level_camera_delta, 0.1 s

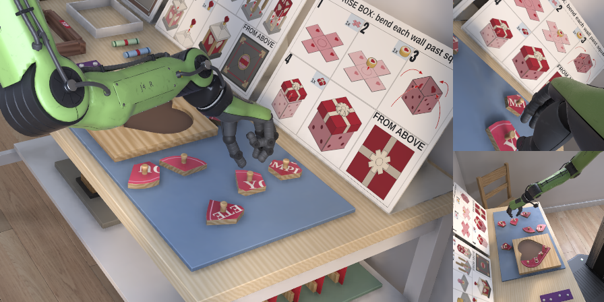R 106 722 1112, 22 97 -10, 84 -13 52, 20, tips 15 29 124, 23 64 125, 6 65 125, -10 40 66. Base. Camera 795, 5 54 84, 100 -9 0

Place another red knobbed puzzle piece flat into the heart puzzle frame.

R500518502491475490501t500500500r500500499
